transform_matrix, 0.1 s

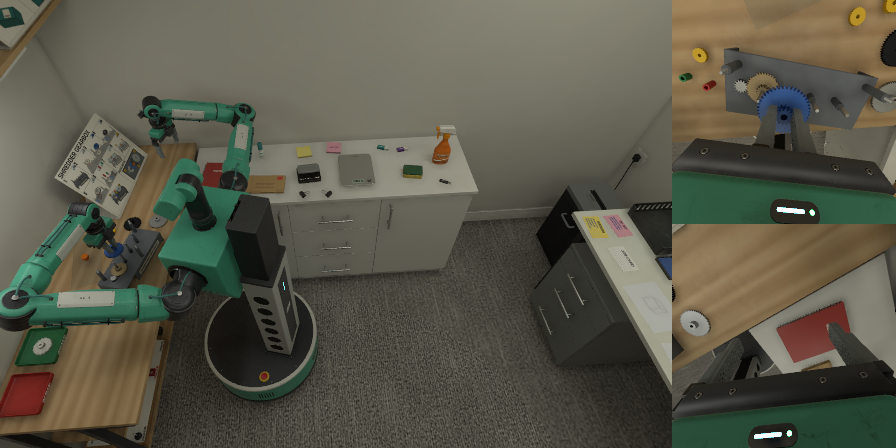R 457 -463 214, 1 0 -100, -8 -100 0, 110. L 451 58 169, 0 0 -100, 1 -100 0, 18. Base. Camera -552 720 1406, 13 -60 -79, -98 -20 0
right matrix: 0.997 -0.076 0.006 0.457 -0.076 -0.997 0.002 -0.463 0.005 -0.003 -1.000 0.214; gripper: 0.110
left matrix: 1.000 0.005 0.004 0.451 0.005 -1.000 -0.004 0.058 0.004 0.004 -1.000 0.169; gripper: 0.018
base: 0.000 0.000 0.000

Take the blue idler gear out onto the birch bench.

right matrix: 0.997 -0.076 0.005 0.457 -0.076 -0.997 0.002 -0.463 0.005 -0.002 -1.000 0.214
left matrix: 1.000 0.007 0.002 0.474 0.007 -1.000 -0.005 0.095 0.002 0.005 -1.000 0.181; gripper: 0.000
